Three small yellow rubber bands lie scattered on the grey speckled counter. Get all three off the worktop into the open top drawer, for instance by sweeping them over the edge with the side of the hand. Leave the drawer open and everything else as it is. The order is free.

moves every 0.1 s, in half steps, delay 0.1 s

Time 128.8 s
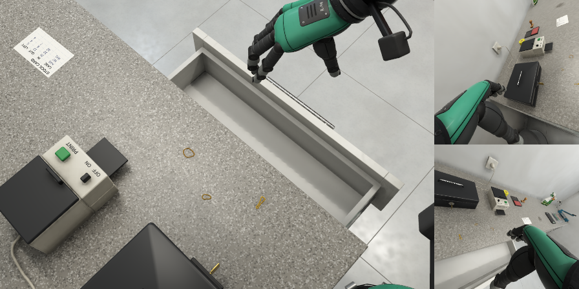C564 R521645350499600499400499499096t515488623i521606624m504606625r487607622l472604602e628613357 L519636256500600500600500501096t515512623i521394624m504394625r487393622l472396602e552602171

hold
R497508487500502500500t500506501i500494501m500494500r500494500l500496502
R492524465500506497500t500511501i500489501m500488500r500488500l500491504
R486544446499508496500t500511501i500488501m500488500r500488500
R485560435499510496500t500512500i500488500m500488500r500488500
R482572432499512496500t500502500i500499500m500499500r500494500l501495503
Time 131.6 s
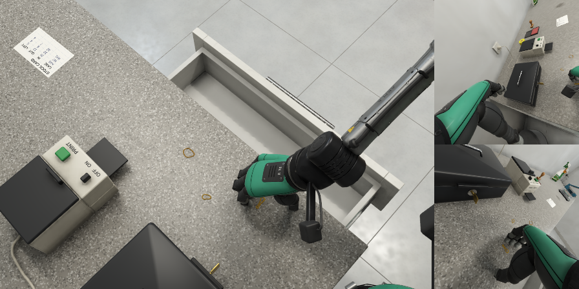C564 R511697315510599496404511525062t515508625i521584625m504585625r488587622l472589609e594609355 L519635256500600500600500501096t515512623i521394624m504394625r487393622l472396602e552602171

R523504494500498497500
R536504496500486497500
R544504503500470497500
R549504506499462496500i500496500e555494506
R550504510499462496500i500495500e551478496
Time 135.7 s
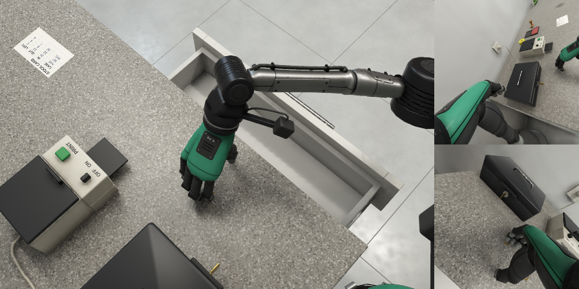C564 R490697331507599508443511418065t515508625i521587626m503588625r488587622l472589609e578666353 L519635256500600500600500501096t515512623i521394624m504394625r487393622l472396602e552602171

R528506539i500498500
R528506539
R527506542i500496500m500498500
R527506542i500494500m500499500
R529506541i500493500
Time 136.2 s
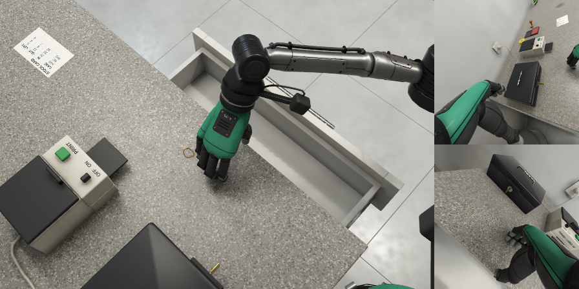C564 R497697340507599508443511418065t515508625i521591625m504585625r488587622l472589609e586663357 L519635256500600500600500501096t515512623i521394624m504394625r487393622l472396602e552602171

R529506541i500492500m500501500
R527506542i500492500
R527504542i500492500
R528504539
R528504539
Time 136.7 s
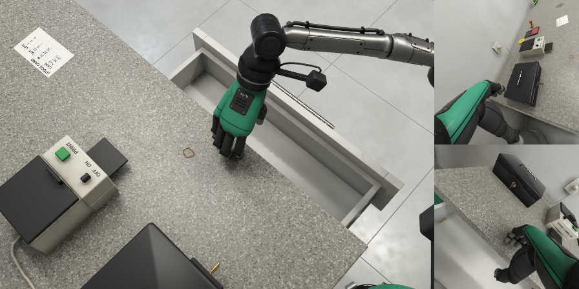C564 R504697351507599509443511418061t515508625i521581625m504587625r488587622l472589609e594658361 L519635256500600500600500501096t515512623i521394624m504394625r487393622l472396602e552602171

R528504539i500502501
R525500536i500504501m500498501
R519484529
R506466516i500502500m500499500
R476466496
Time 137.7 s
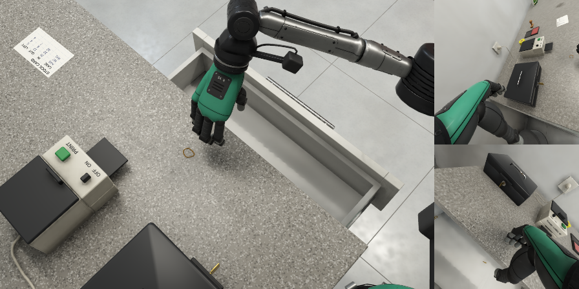C564 R489690351508599509444512418063t515508625i521586626m504586625r488587622l472589609e574661352 L519636256500600500600500501096t515512623i521394624m504394625r487393622l472396602e552602171

R427522469
R445528478
R466528487
R485524494
hold
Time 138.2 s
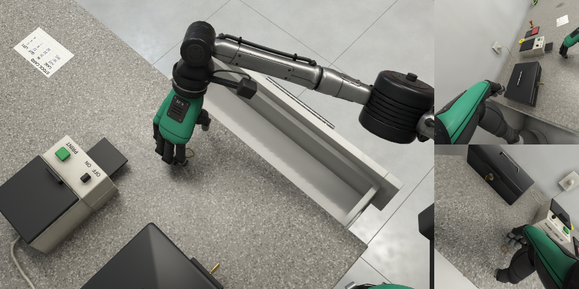C564 R476697345508599509444512418062t515508625i521585626m504585625r488587622l472589609e561660342 L519636256500600500600500501096t515512623i521394624m504394625r487393622l472396602e552602171

R500506500m500501500
Ri500501500
hold
R501506504
R506506510i499502500m500501500
R513504518
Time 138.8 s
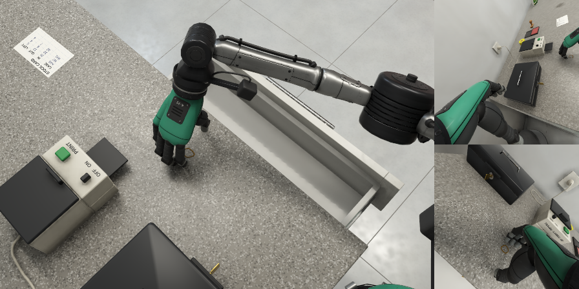C564 R476697346507599509444511418064t515508625i521587626m504586625r488587622l472589609e562661342 L519635256500600500600500501096t515512623i521394624m504394625r487393622l472396602e552602171

R521504532
R530504545
R534504550i500497500
R534504550e526492525
R533504548i500497500
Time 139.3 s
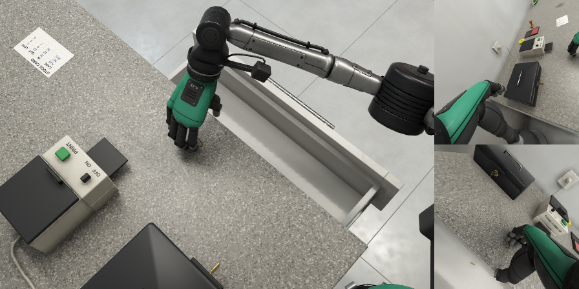C564 R484697358507599509443511418064t515508625i520587625m504587625r488587622l472589609e568660348 L519636256500600500600500501096t515512623i521394624m504394625r487393622l472396602e552602171

R533504548i500497500m500499500
R533504548i501496500
R533504548
R534504550
R533500546
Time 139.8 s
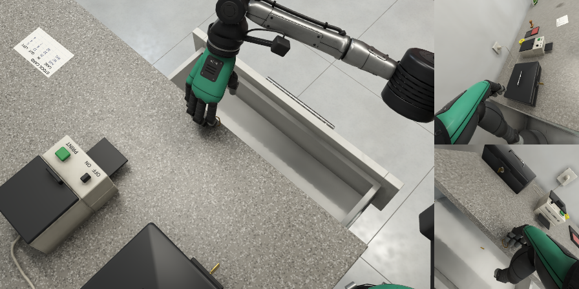C564 R492697369507599509443511418062t515508625i521585625m504586625r488587622l472589609e573659352 L519635256500600500600500501096t515512623i521394624m504394625r487393622l472396602e552602171

R524488535
R515470521i500501500
R510458512i500502500
R505458506
R503474503
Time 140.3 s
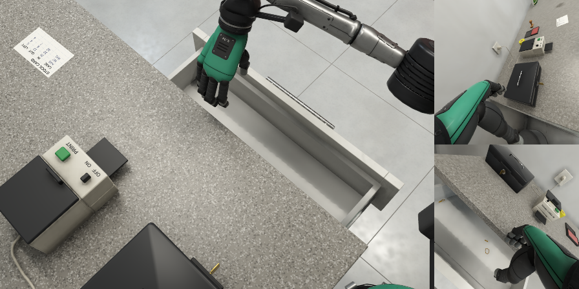C564 R496689375507599509444512418063t515508625i521585625m504586625r488587622l472589609e574655353 L519635256500600500600500501096t515512623i521394624m504394625r487393622l472396602e552602171

hold
hold
hold
R499480508t500496500i500504500m500504500r500503500l500503499
R497458518t500491500i500509500m500509500r500509500l500508498
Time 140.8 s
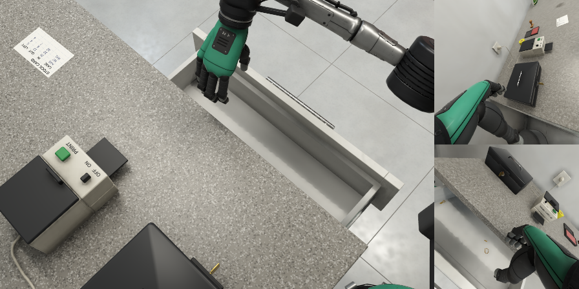C564 R496687376508599509444512418064t515507625i522587625m504587625r488587622l472589609e573654353 L519636256500600500600500501096t515512623i521394624m504394625r487393622l472396602e552602171

R495444525t500486500i499514500m500514500r500512500l500511496
R493440529t500484498i500515499m500516500r500513500l500512494
R495440528i500510499
R498460517i500505499m500506500r500507500e462416461
R501482504r500505500e485460482
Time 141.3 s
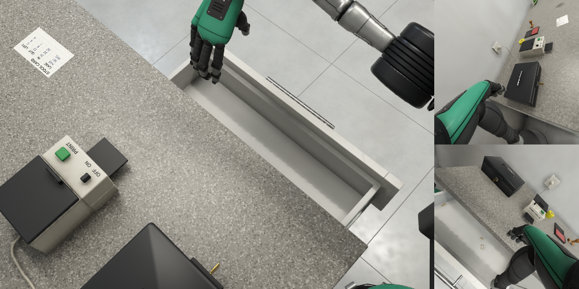C564 R495673382507599509444511418096t515489623i521606624m504606625r487604622l473601604e561634345 L519636256500600500600500501096t515512623i521394624m504394625r487393622l472396602e552602171

R501496502l499504498e496490495
hold
hold
hold
hold
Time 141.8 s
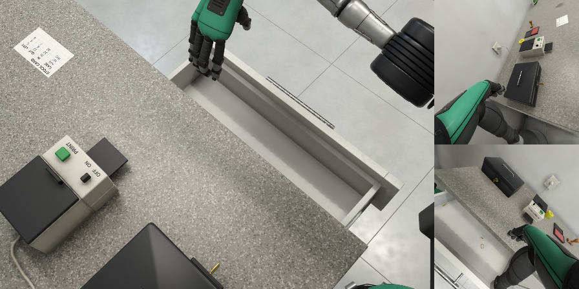C564 R495673382508599510444512418096t515488623i521605624m504606625r487607622l472605602e561633344 L519636256500600500600500501096t515512623i521394624m504394625r487393622l472396602e552602171

hold
hold
hold
hold
hold
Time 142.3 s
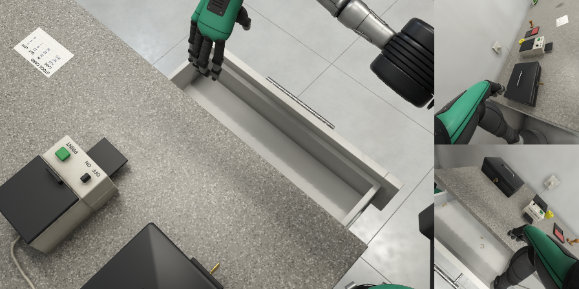C564 R495673382508599510444512418096t515488623i521605624m504606625r487607622l472605602e561633344 L519636256500600500600500501096t515512623i521394624m504394625r487393622l472396602e552602171

hold
hold
hold
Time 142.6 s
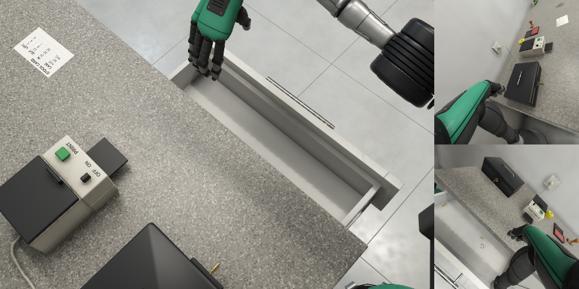C564 R495673382508599510444512418096t515488623i521605624m504606625r487607622l472605602e561633344 L519636256500600500600500501096t515512623i521394624m504394625r487393622l472396602e552602171

hold
hold
hold
hold
hold
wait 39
done
